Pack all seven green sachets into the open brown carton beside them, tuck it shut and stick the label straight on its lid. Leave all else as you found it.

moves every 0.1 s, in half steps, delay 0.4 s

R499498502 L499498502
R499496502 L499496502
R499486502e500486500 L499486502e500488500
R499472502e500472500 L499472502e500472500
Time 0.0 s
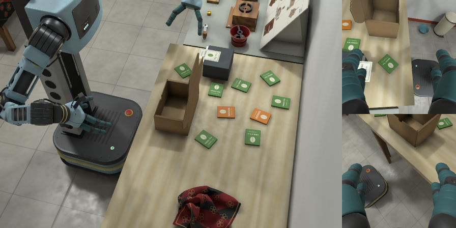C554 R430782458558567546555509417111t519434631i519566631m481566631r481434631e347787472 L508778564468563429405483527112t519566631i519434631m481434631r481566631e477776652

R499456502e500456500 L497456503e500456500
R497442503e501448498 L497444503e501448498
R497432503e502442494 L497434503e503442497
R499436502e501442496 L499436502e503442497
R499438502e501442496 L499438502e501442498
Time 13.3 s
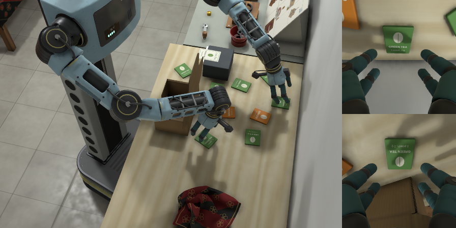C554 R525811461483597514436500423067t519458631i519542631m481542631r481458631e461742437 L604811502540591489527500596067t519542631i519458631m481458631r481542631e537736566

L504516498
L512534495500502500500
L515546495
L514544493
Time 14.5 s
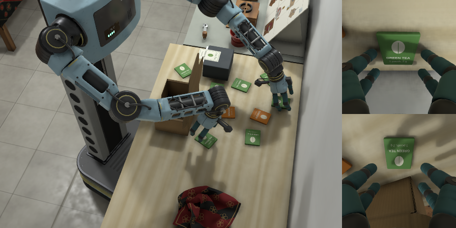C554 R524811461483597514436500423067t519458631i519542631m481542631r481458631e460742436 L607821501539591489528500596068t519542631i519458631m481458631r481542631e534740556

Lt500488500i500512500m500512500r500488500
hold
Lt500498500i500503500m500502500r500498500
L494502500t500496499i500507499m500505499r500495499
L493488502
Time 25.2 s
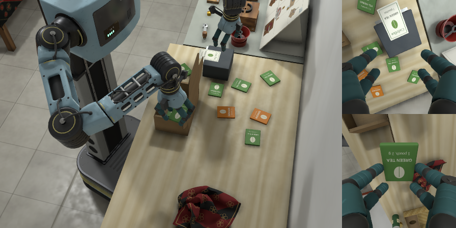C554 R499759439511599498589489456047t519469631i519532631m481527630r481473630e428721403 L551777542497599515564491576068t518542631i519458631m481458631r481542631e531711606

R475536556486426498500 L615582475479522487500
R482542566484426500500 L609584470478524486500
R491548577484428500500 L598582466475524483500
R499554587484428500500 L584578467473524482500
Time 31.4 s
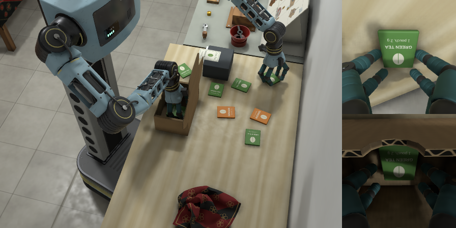C554 R503818490521597494526501596067t519458631i519542631m481542631r481458631e454744430 L600822531511597481586500550051t518532631i519466631m481473630r481527630e537732579

R475432449495492493500 L423388515526496504500
R463452417494490492500 L410392512524494503500
R453468390494490492500 L399398510521494503500
R449482373494490492500 L391404506519492503500
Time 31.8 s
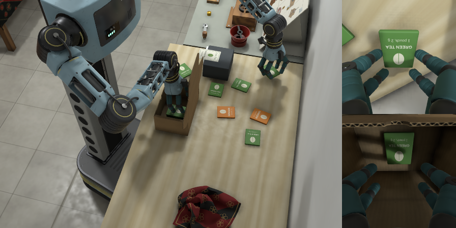C554 R503804490522597494526500597068t519458631i519542631m481542631r481458631e456738426 L598811533511598486586497551049t518532631i519467631m481475630r481525630e538724586

R451492364495490493500e377452416 L384412502517492502500
R458500360495490493500 L379418498514490502500
R466506359497488495500 L376426496514490502500
R478510358497488495500 L373432490513490501500e498480506
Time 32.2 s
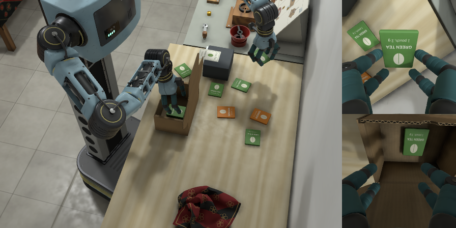C554 R498795479527596493521501598068t519458631i519542631m481542631r481458631e448732416 L584793535511599499585491553048t518532631i519467631m481475630r481525630e536716596

R496514359497486495500 L371440486510488501500e503480497
R520516361498486493500 L368446481510488501500
R552516376498484493500 L367454477508486499500
R585510396500482494500 L366460471507486498500
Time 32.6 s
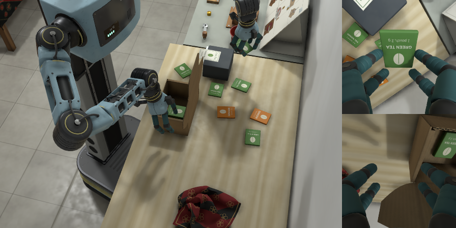C554 R492794456531595493515503599068t519458631i519542631m481542631r481458631e427724403 L565780535511599508582487556048t518532631i519467631m481475630r481525630e533712602

R611502424501482496500 L366470465505484497500
R628492450503484497500e590498512 L367478458503482497500
R633486473503486497500e605496520 L369490449501478496500
R629482485503488497500e604500527 L371500441497476495500
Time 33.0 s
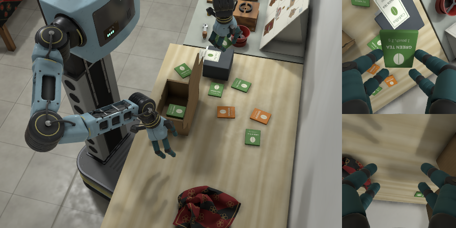C554 R494797433535594495507503600068t519458631i519542631m481542631r481458631e413719400 L544770532511598514578483561048t518531631i519468631m481475630r481525630e534709601

R607482495503490497500 L378514430494474495500
R584484501503492497500 L385530421491472492500
R550488504 L405548412487468491500
L424564405482466490500
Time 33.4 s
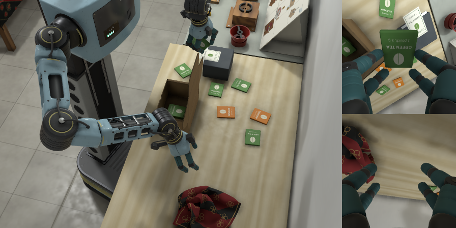C554 R513797423536593500497501600068t519458631i519542631m481542631r481458631e425719401 L523766526513598517570479568048t518531631i519468631m481475630r481525630e539709589

L452578400477464490500
R502498504 L476588402473464492500e479546426
L501592413470464492500
L516590429467468492500
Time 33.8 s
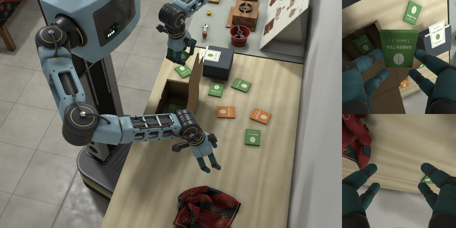C554 R529795421537593503492500600068t519458631i519542631m481542631r481458631e437720405 L505770513516598516558478579048t518531631i519468631m481475630r481525630e543713564

L521576452471474493500
L515556473476482495500
L508532488481488497500
R497498503 L502516494489494498500
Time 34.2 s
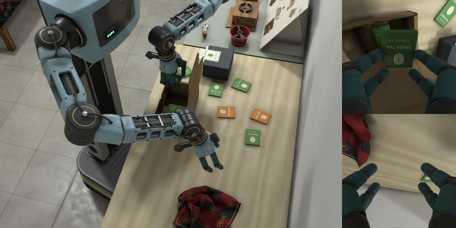C554 R530794421537593503492500600068t519458631i519542631m481542631r481458631e438720406 L499784497519598507539486591047t518531631i519468631m481475630r481525630e540721550

hold
hold
L499500502
hold
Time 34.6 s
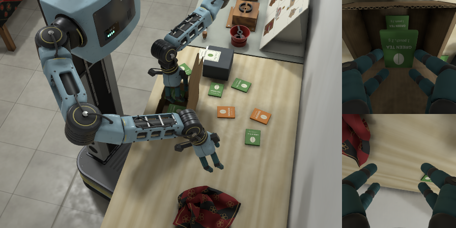C554 R530794422537593503492500600068t519458631i519542631m481542631r481458631e438720406 L502795490522598496527498596047t518531631i519468631m481475630r481525630e538726550

hold
hold
L502500504
R499498504
hold
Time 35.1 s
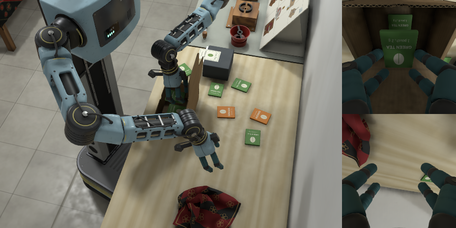C554 R530794422537593503492500600068t519458631i519542631m481542631r481458631e437720406 L502796490522597494526500597047t518531631i519468631m481475630r481525630e538727550

hold
hold
hold
L499518502
L499540502
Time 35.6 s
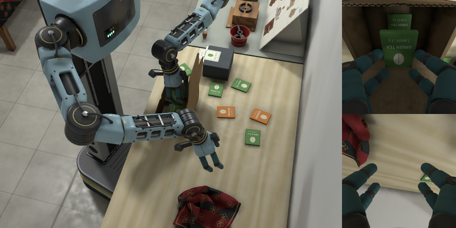C554 R530794422537593503492500600068t519458631i519542631m481542631r481458631e438720406 L503796490522597494526500597047t518531631i519468631m481475630r481525630e538727551

L499566502
L499580502
L497582503
L497574503
L499560504
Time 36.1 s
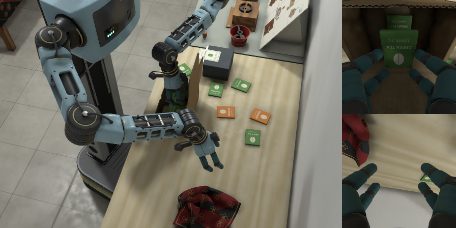C554 R530794422537593503492500600068t519458631i519542631m481542631r481458631e438720406 L503798490522597495526500597047t518531631i519468631m481475630r481525630e538728551

L499544504e493514496
L499526502499502502500
hold
hold
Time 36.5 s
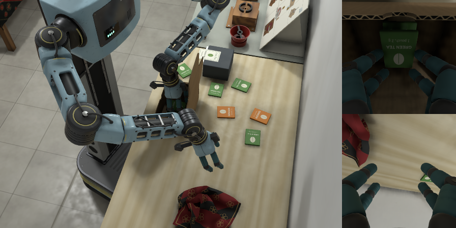C554 R530794422537593503492500600068t519458631i519542631m481542631r481458631e438720406 L503813490522597495526499597047t518531631i519468631m481475630r481525630e536734550

hold
hold
Lt500498500i500503499
Lt500499500i500499500
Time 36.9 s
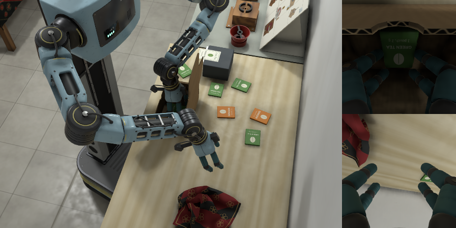C554 R530794422537593503492500600068t519458631i519542631m481542631r481458631e438720406 L503817490521597494527500596047t518531631i519468631m481475630r481525630e535736550

Lt500502500i500498500m500498500r500502500
Lt500505500i500496500m500495500r500505500
Lt500511500i500490500m500486501r500514501
Lt500511500i500490500m500485501r500515501
Lt500506500i500494500
Lm500493500r500507500
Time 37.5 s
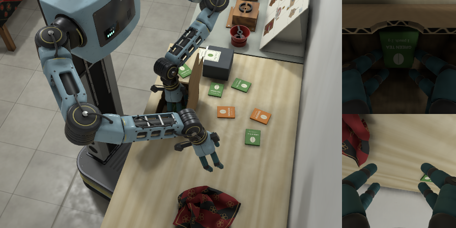C554 R530794422537593503492500600068t519458631i519542631m481542631r481458631e438720406 L503817490521598494527500596049t518532631i519466631m481475630r481525630e535736550

hold
hold
L499488502
L499466502
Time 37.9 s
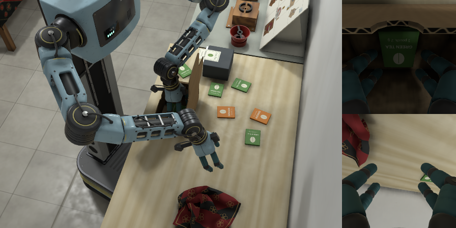C554 R530794422537593503492500600068t519458631i519542631m481542631r481458631e438720406 L503817490521598494527500596069t518543631i519458631m481461631r481539631e535736550

L499438502
L499412502
L499404504506502500500
L498414509514504499500
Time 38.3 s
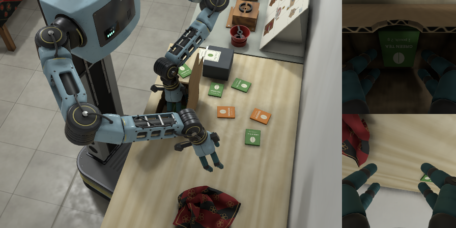C554 R530794422537593503492500600068t519458631i519542631m481542631r481458631e438720406 L503816490521597494527500596068t518542631i519458631m481459631r481541631e535736550

L494424522525510498500
L491426540535514499500e507458477
L492422564540516500500
L496416587541516501500
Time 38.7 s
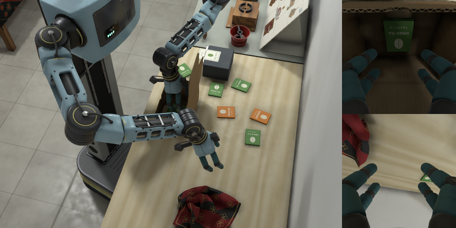C554 R530794422537593503492500600068t519458631i519542631m481542631r481458631e438720406 L503805490521598494527500596068t518542631i519458631m481458631r481542631e537731551

L505412600538516502500e518426521
L517410605536516502500e522406538
L533412605533514502500e521400555
L547416605528512501500e515404580
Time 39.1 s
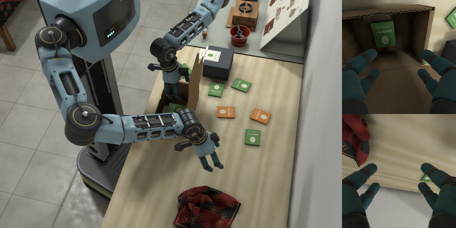C554 R530794422537593503492500600068t519458631i519542631m481542631r481458631e438720406 L502792496522597508533484593068t518542631i519458631m481458631r481542631e539724548

L565426599523510501500e507412602
R499498502 L584438592519508503500e499434626
L602458578510506504500e488464635
L616482564505506504500e479490630
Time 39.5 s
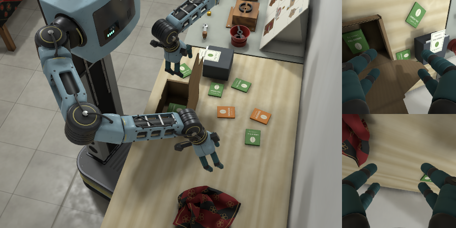C554 R530794422537593503492500600068t519458631i519542631m481542631r481458631e438719406 L505776515523594526543466584068t518542631i519458631m481458631r481542631e542711554

L625510548497504503500e476506619
L627536531492504501500
L624556513486502501500
L618574499482502500500
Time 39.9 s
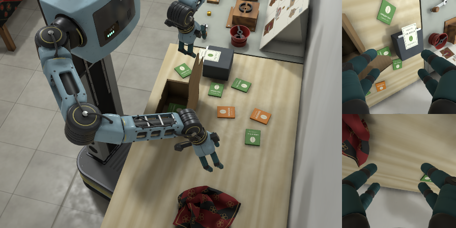C554 R530794422537593503492500600068t519458631i519542631m481542631r481458631e438720406 L520766529522592532547461579068t518542631i519458631m481458631r481542631e542700574

L609588491479500500500
L601598485476500497500
L591606481473500498500
L583612477470500498500
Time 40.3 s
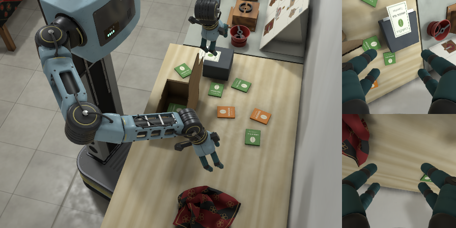C554 R530794422537593503492500600068t519458631i519542631m481542631r481458631e438720406 L540772533520594527550466580068t518542631i519458631m481458631r481542631e539702591

L574614477467498498500
L564614476464498498500
L548600481464498498500
L532578488469498499500
